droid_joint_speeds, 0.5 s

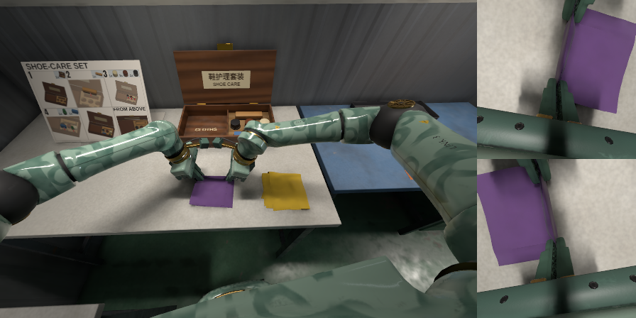R joints 82 30 -102 97 -120 60 -23, 474 -54 824, 8 35 -93, 97 -24 0, 3. L joints 76 23 -90 81 108 -78 -27, 498 47 824, -8 -31 -95, -97 24 0, 4. Torso joints 319. Base. Head -12 52. Camera 147 -16 1348, 60 -13 -79, -21 -98 0

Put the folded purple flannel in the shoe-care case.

[0.15, 0.06, 0.04, 0.20, 0.02, 0.14, 0.06, 1.00, 0.15, 0.09, 0.01, 0.23, 0.11, -0.12, 0.19, 1.00, 0.001, 0.000, 0.000, 0.000, 0.00, 0.00]
